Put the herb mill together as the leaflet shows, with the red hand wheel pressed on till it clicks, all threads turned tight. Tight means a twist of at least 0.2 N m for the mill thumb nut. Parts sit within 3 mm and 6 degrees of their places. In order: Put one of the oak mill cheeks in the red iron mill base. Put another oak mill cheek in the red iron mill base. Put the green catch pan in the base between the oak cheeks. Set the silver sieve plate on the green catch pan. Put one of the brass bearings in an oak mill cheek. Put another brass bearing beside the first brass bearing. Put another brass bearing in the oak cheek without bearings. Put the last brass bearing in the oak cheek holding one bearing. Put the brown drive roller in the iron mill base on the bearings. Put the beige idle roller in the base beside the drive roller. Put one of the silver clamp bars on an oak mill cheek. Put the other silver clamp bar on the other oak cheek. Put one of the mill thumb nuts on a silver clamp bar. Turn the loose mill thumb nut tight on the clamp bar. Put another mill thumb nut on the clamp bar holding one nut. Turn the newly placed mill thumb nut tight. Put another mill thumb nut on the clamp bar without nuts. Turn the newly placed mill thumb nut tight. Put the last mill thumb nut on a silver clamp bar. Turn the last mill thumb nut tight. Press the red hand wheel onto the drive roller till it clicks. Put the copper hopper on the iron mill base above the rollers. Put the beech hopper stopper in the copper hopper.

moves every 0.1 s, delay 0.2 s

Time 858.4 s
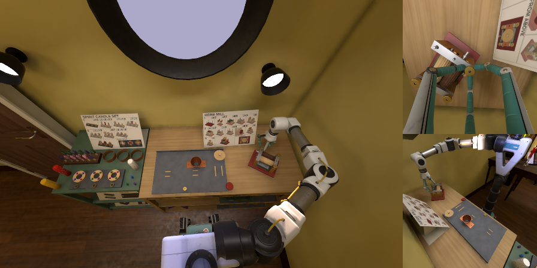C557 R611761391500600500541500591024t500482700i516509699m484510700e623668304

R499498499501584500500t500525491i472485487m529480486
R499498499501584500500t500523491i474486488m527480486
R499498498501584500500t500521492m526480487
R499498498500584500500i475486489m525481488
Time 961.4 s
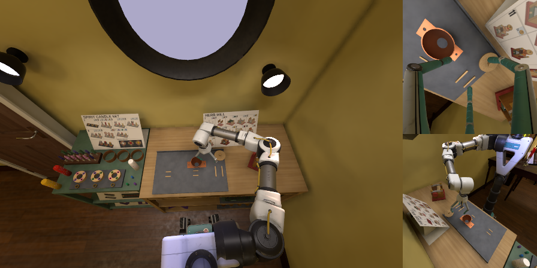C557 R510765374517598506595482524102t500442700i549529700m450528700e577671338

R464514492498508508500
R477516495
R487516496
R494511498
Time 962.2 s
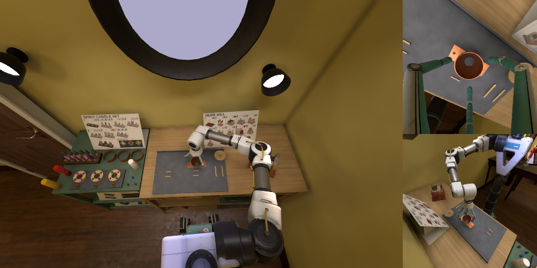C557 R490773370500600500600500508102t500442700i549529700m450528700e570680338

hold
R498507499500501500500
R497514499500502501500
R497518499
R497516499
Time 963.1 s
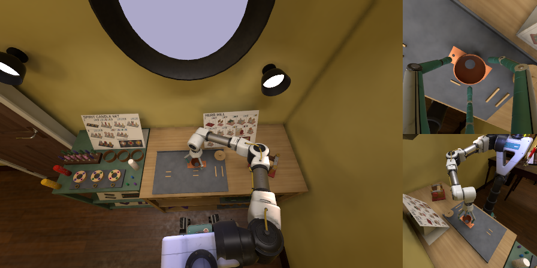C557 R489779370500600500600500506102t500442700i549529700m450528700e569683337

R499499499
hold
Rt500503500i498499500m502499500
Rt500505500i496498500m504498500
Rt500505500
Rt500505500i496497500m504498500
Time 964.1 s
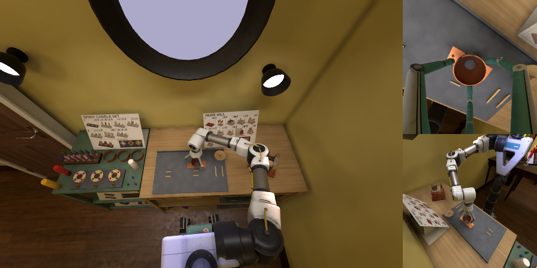C557 R490779370500600500600500505087t500451700i544525700m456525700e569683337

Rt500499500i496498500m504497500
Rt500503500
Rt500511498i487492498m513492498
Rt500520497i477487496m522488496
Rt500522496i474485494m526486494
Rm525485495
hold
Ri475484495
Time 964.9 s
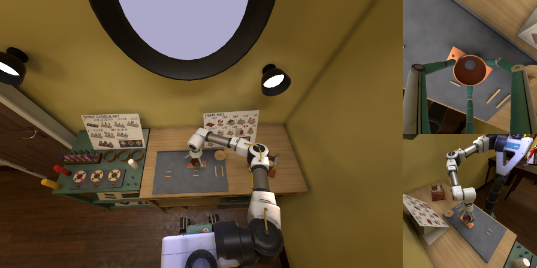C557 R490780370500600500600500506079t500454699i540524699m460523699e569683337

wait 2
R500490499
R502481499
R510470499500501500500
R521465499500502500500
R540465499500504500500
R557468500500506500500
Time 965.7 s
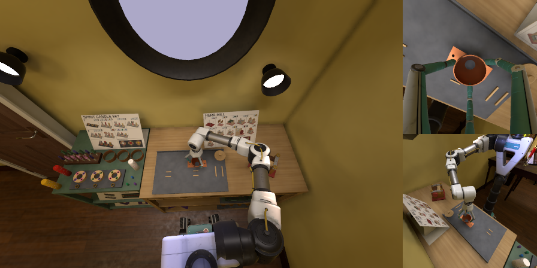C557 R491776370500600500600500505079t500454699i540524699m460523699e571681337

R572471499500508500500
R579473499500509500500
R582473499500510500500
R583473499499510500500
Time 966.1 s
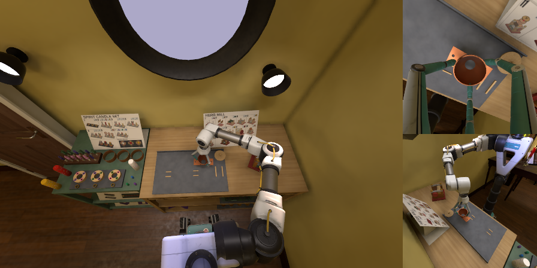C557 R506767370500600500600500500079t500455699i540524699m460523699e585676333

R583474499499510499500
R583474499499510499500
R583474499500510499500
R583473499500510499500
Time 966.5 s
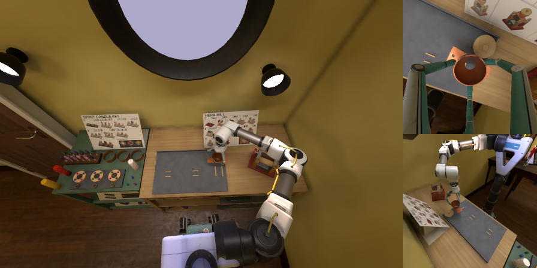C557 R530759371499600500599501490079t500455699i540524699m460523699e605670323

R583473499500510500500i476483495m525485495e543480455
R583473499500510500500
R583473499500510500500
R583473499500511499500
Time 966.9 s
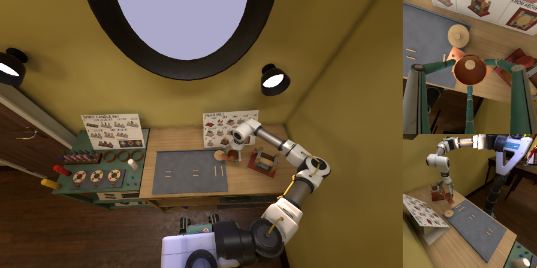C557 R556752371500600500598501479079t500455699i540524699m460523699e619665309

R583474499500511499500
R582474499500510499500
R578476499500510500500
R573479499500509500500
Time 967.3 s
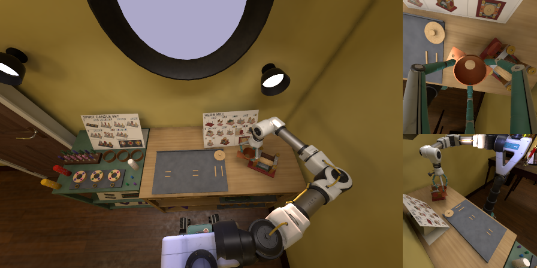C557 R581744371499600500595501468079t500454699i540523699m460523699e629660296

R564491498500508499500
R554503499500506499500
R538516499500504499500
R524524499
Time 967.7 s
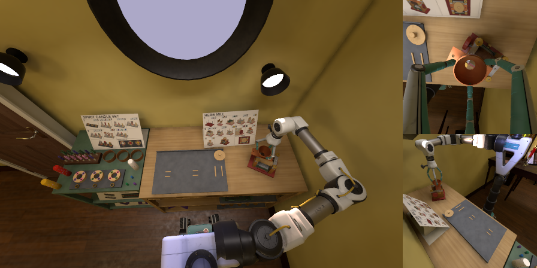C557 R605738371499600500591501459079t500455699i540523699m461523699e633658287

R512525499
R505521498
R501512498
R499505498
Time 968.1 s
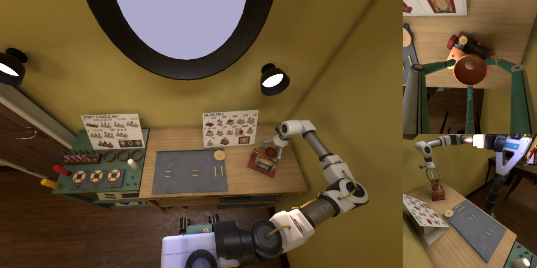C557 R615745371500600500590500456079t500455699i540523699m461523699e634659285

hold
hold
hold
Rm524483495
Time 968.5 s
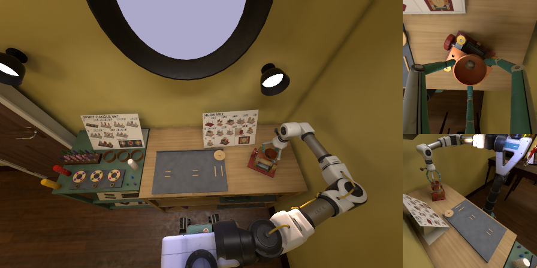C557 R615749371500600500590500456079t500455699i540523699m461523699e634660285

hold
R499497500500501500500
R499498500
R499500500
R499503499
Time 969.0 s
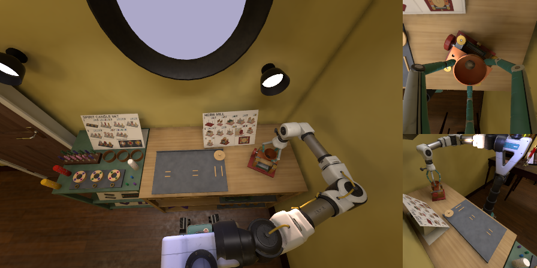C557 R615749371500600500590500456079t500454699i540523699m460523699e634660285

R499504499e498500505
R499505499500500499500e498500505
R498505499e498500505
R498505498
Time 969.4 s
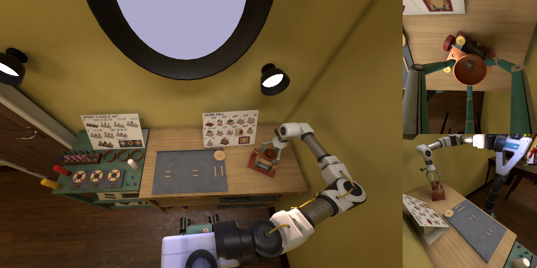C557 R616750372500600500589500455079t500454699i540523699m460523699e633660285

hold
hold
hold
R499499499t500518498i478484496m522487496
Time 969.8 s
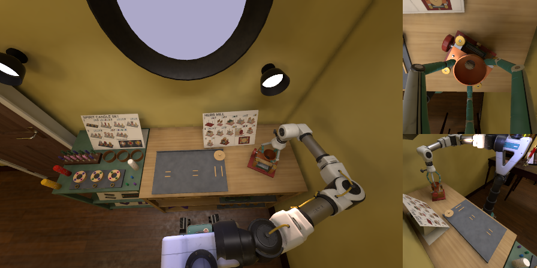C557 R616753372501600500589499455079t500454699i540523699m460523699e633660286

Rt500508500i490493499m510494499
Rt500499500i501500500m499500500
Ri501501500m499500500
Rt500499500i501501500m499501500
Rt500498500i502501500m499501500
Rt500496500i503501500m497502500
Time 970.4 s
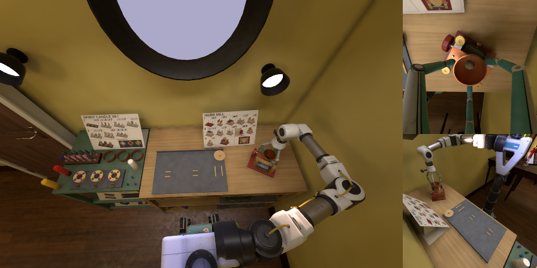C557 R616753372500600500589500455083t500452699i542525700m458524699e633660286

Rt500491500i508504500m492505500
hold
Rm495503500
Ri501501500
hold
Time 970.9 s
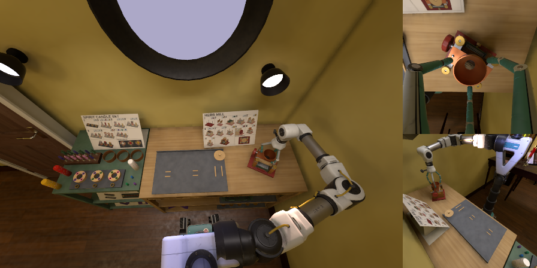C557 R616753372501600500589499455099t500444699i548528700m452528700e633660286

hold
R498494499
R498489498
R499484499
R499483498
R499487498
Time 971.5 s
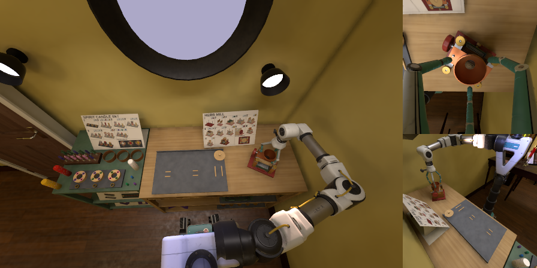C557 R616752372501600500589499455102t500443699i550529700m450529699e633660286

hold
hold
hold
hold
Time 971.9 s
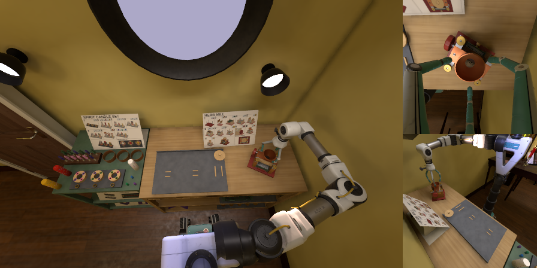C557 R616748372501600500589499455102t500443699i550529700m450529699e634659286

R498490499t500504500i498498500m502499500
R496482499t500509500i493496500m507496500
R488474501500501500500t500513500i490494500m510494500
R477473503500502500500t500512500i490494500m510494500
R460486507500504500500t500512500i490494500m510494500
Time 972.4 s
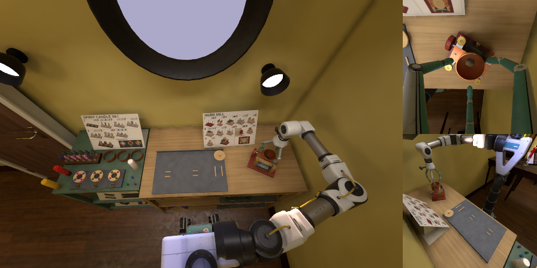C557 R615745372501600500589499455091t500449699i545526700m454526699e634659285

R445502510500505500500t500512500i490494500m510494500
R433517513500506500500t500512500i490494500m510494500
R428526514500506500500t500510500i489494500m510494500
R424530514500506500500t500504500i495497500m504498500e475512541
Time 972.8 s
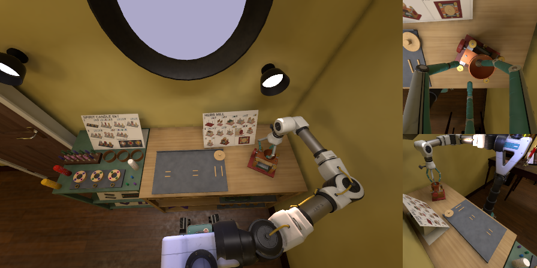C557 R604742375500600500587500452061t500465699i533519700m467519700e632658289

R423532514500507500500t500503500i495497500m505498500
R423532514500507500500t500503500i496498499m504498499
R423532514501507501500t500510498i488493497m513493497
R424533513501507501500t500501500i498499500m502499500
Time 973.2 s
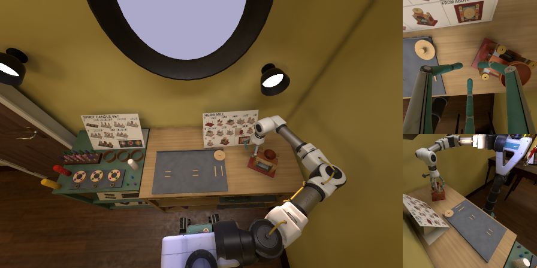C557 R581751379501600500584499446044t500473699i525514700m475515700e625662301

R424532513501507501500t500497501i502501501
R428530512501506500500m495503502
R433528512501506500500
R440525511501505500500m499500500
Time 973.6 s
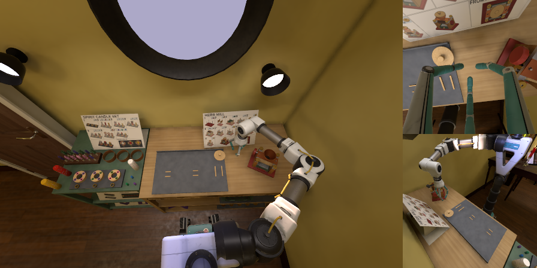C557 R559762384500600500580500440037t500474699i521512699m479513699e614668314

R448522509500504500500
R458521507
R468521504500502500500
R480521502
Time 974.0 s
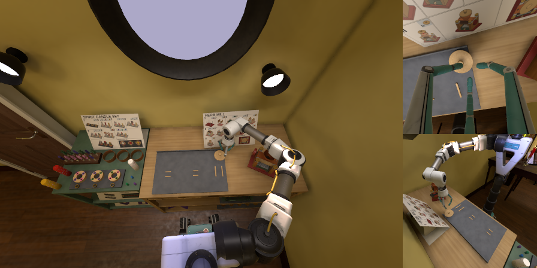C557 R541770387500600500576500436039t500473700i522513700m477513699e601673324

R489518501
R495512500
hold
hold
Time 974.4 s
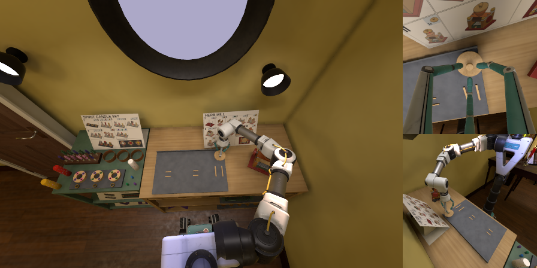C557 R535776389500600499576499434039t500473700i522513700m477513699e595677328

hold
hold
R500506498
R500513496501500500500
R500518496
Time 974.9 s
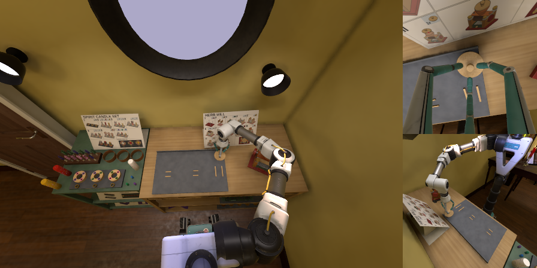C557 R535777389500600500576500434039t500473700i522513700m477513699e594678328

R500517497
hold
hold
R499501499
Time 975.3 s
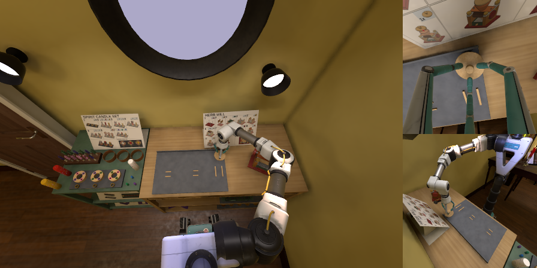C557 R535782388500600500576500434039t500473700i522513700m477513699e594680327

hold
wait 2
Rt500506500i496497500m504498500
hold
Rt500506500i496498500m504498500
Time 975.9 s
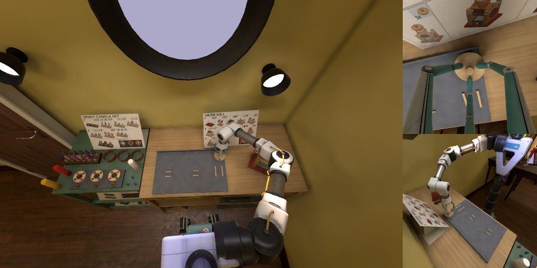C557 R535784388500600500576500434039t500473700i522513700m477513699e593681327

Rt500506500i495498500m504498500
Rt500506500i496498500m504498500
Rt500506500i496498500m504497500
Rt500506500i496497500m504497500
